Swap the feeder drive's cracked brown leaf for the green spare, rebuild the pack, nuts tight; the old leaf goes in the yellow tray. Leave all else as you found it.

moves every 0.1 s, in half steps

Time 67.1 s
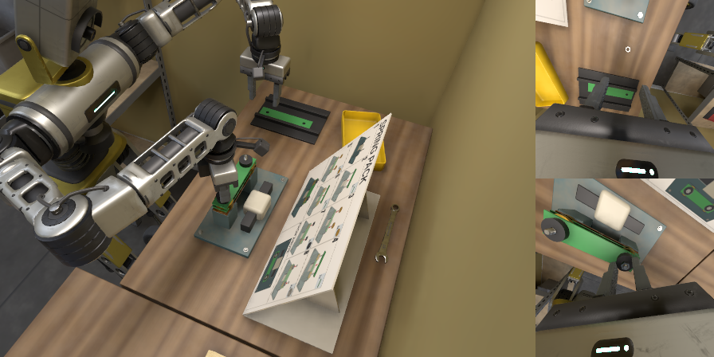C551 R479678382500600500531500405026e432629328 L500671452500600500408500540054e476624519

hold
hold
hold
hold
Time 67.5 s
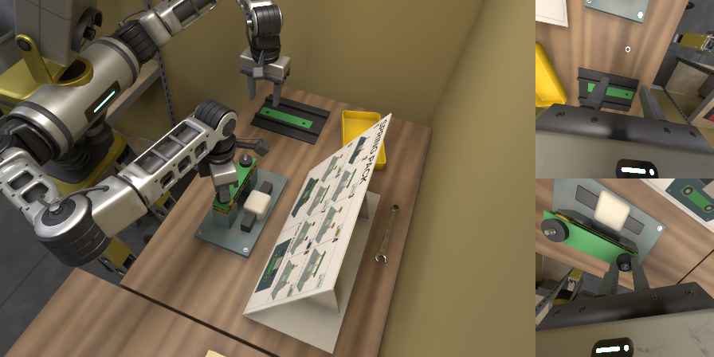C551 R479678382500600500530500405021e432629328 L500671452500600500408500540054e476624519

hold
R500500500500526500500
R500500500500572500500e497484503
R500500500500604500500
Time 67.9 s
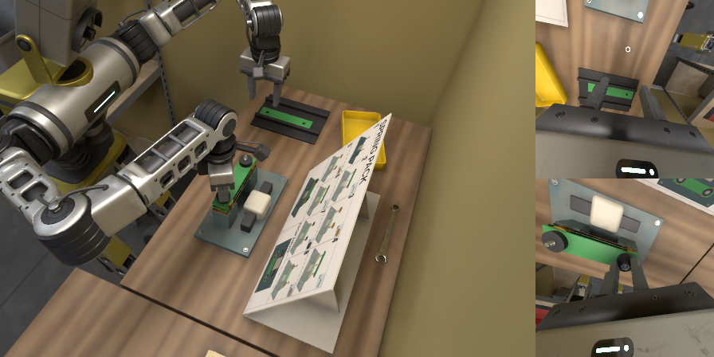C551 R479678382500600500506500400021e432628328 L500671452500600500408500540054e476624519

R500500500500616500500
R500500500500616500500e496480505
R500500500500616500500
R499498502500616500500
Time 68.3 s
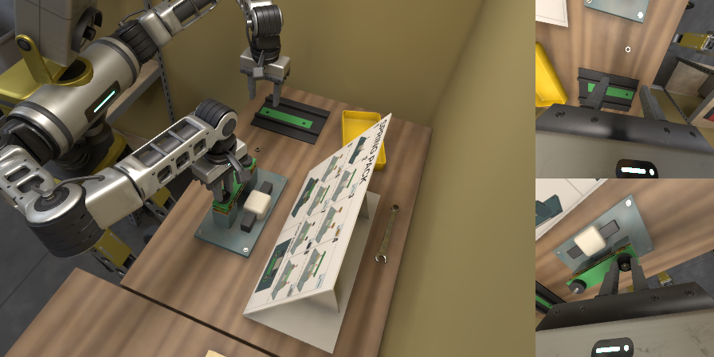C551 R479678382500600500428500431021e431624329 L500670452500600500408500540054e476623519

R500500500500616500500
R500500500500616500500e493476506
R500500500500616500500
R500498500500616500500
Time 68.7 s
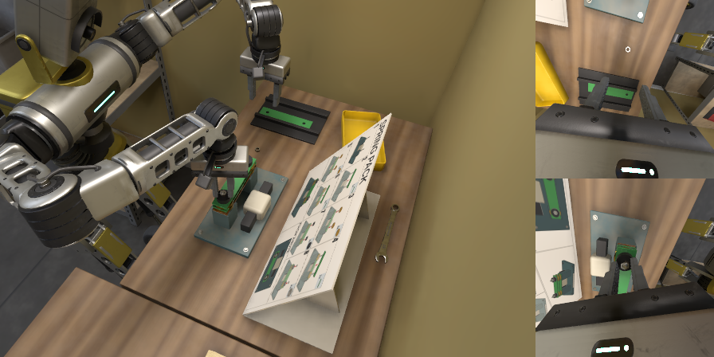C551 R479678382500600500401500511021e430619330 L500670452500600500408500540054e476623519

R500500500500616500500e493478508
R500500500500616500500
R500498500500616500500
R500500500500616500500e491472511
